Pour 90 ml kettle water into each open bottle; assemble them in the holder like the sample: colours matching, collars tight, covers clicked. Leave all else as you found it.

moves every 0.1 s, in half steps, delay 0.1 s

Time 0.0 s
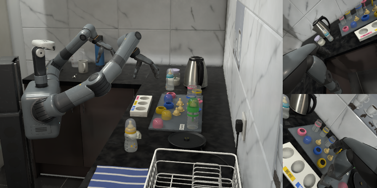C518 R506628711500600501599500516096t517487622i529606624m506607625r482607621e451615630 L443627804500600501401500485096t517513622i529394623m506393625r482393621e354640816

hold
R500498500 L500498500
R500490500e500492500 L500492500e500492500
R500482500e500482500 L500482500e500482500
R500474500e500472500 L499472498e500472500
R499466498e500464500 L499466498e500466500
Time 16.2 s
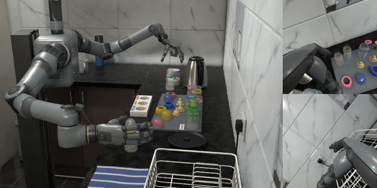C518 R495615517574500568568500426096t517487622i529606623m506607625r482607621e383610568 L550623770494596471401497512096t517513622i529394623m506393625r487460567e449611794

L552526350521526492500e563490434
L539518364523526491500e554484439
L528512380522522489500e543488444
L521506399517520490500e534486452
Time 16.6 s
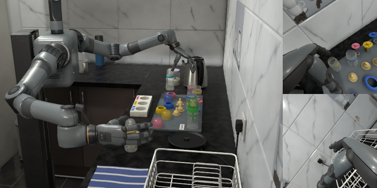C518 R495615517574500568568500426096t517487622i529606623m506607625r482607621e383610568 L561629739494599488405498531096t517513622i529394623m506393625r487460567e461608780

L514504419514516492500e526486461
L510500443512512493500
L504500465509506495500
L501498483
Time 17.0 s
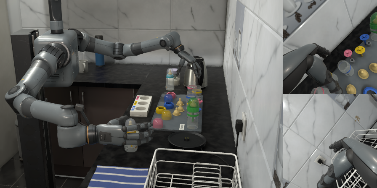C518 R495615517574500568568500426096t517487622i529606623m506607625r482607621e384610568 L564630723500600500409500541096t517513622i529394623m506393625r487460567e466606773

hold
hold
L499500503500502500500
hold
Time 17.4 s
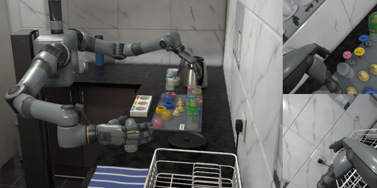C518 R495615517574500568568500426096t517487622i529606623m506607625r482607621e384610568 L564630722500600500409500541096t517513622i529394623m506393625r487460567e466606773

L503508498t500495502i499505501m500506500
L511520491500498500500t500489502i499511501m500511500
L519540486t500489502i499512501m500512500
L525562483499498498500t500494500i500505500m500505500
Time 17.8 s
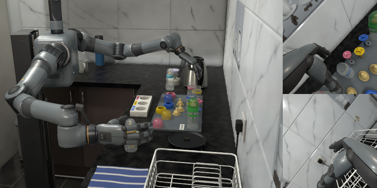C518 R494615517574500568568500426096t517487622i529606623m506607625r482607621e384610568 L567634721500600500409500541083t517503624i528405625m506403625r487460567e467606770

L521570485t500497500i500504500m500505500
L513558490t500497500m500504500
L505536497i500501500m500502500
L500514500500498500500t500484501i500507501m500507500r500500498
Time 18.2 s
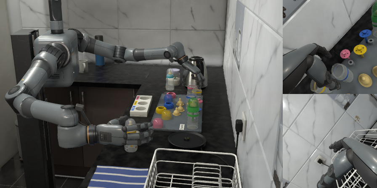C518 R495615517574500568568500426096t517487622i529606623m506607625r482607621e384609568 L570646719500600500409500541075t517500624i528408625m506408625r487460567e467610765

Lt500499500i500501500m500501500r500500499
Lt500490500i500506500m500506500r500499498
Lt500506499i500497499m500498500r500500501
L499510498r500500501
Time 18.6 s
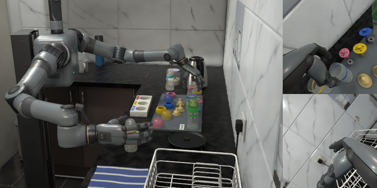C518 R494615517574500568568500426096t517487622i529606623m506607625r482607621e384610568 L570646718500600500408500540062t517491624i527413625m506413625r487460566e467610765

L497526495
L494540494
L496544498m500499500
L499538498
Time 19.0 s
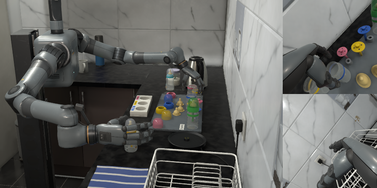C518 R494615517574500568568500426096t517487622i529606623m506607625r482607621e384610568 L569654718500600500408500540072t517497624i528409624m506409625r487460567e466613764

L500526500
L500514500
hold
hold
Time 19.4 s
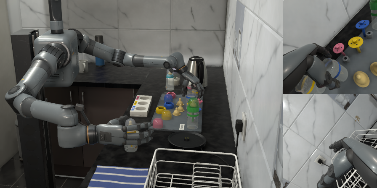C518 R495615517574500568568500426096t517487622i529606623m506607625r482607621e384610568 L569658717500600500408500540072t517498624i528409624m506409625r487460567e465614764

hold
Lt500495500i499506500m500505500
hold
Li499506500m500505500
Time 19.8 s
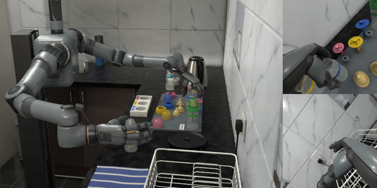C518 R495615517574500568568500426096t517487622i529606623m506607625r482607621e384610568 L569658717500600500408500540067t517495624i527412624m506412625r487460567e465614764

Lt500496500i499506500m500505500
Lt500496500i499506500m500505500
Lt500496500i500505500m500505500
Lt500496500i500505500m500505500
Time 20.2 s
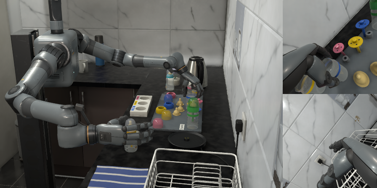C518 R495615517574500568568500426096t517487622i529606623m506607625r482607621e384610568 L569658717500600500408500540055t517490624i527420624m506418625r487460567e465614764

Lt500496500i500505500m500505500
Lt500501500i500499500m500505500
Li500499500m500505500
Lt500496500i500502500m500501500
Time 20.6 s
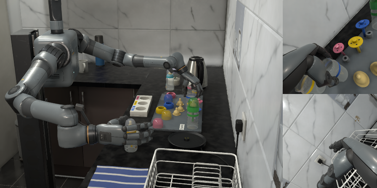C518 R495615517574500568568500426096t517487622i529606623m506607625r482607621e384610568 L569658717500600500408500540052t517490624i526421625m506423625r487460567e465614764

Lt500488499i500506500m500503499r500500498
Lt501480498i499509499m500506498r500500497
Lt501480498i499509499m500508498r500500497
L500496500t502480497i499511498m500510497r500500497
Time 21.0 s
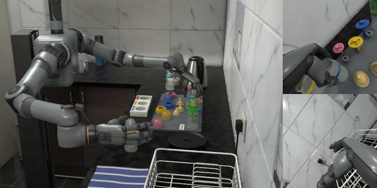C518 R495615517574500568568500426096t517487622i529606623m506607625r482607621e384610568 L569658717500600500408500540048t516488624i526422625m506423625r487460564e465614764

L500486500r500500497
L498470501500502500500r500500497
L496450500r500500497
L476440496500508500500e498484532
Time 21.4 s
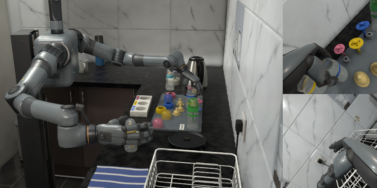C518 R495615517574500568568500426096t517487622i529606623m506607625r482607621e384610568 L569653718500600500409500541048t516488623i526423625m506424624r487460561e466613765

L443442490500520500500r500499497
L416462488500530500500
L402486485500536500500
L394504483499540503500r500499499
